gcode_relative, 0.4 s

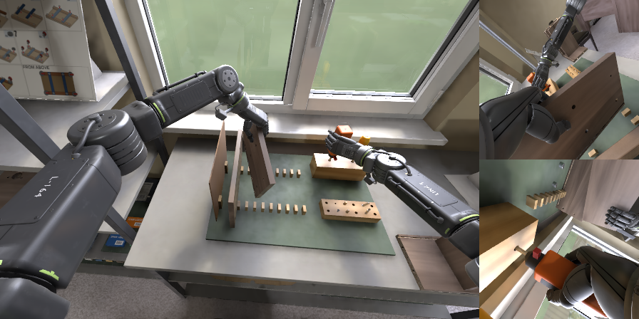R 699 -304 905, 95 -13 -27, 13 99 -2, 26, tips 12 19 104, 18 62 105, 3 55 103, -10 57 101, -23 75 92. L 613 -11 972, 1 0 -100, 1 100 0, 7, tips 18 -30 103, 16 -52 106, 3 -48 105, -11 -53 103, -25 -52 93. Base. Head 4 47. Camera 135 4 1391, 68 5 -73, 7 -100 0

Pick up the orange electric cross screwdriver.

T1 G91 G1 X0.7 Y-0.1 Z11.7 A0.0 B0.0 C0.0 S8.3
T1 M100 (thumb) 4.7 27.4 -21.6
T1 M100 (index) -0.5 -19.0 -9.1
T1 M100 (middle) 0.0 -8.1 -2.9
T1 M100 (ring) 0.0 -5.1 -0.9
T1 M100 (little) 0.7 -4.7 1.4
T2 G91 G1 X0.0 Y0.0 Z0.0 A0.0 B0.0 C0.0 S0.0
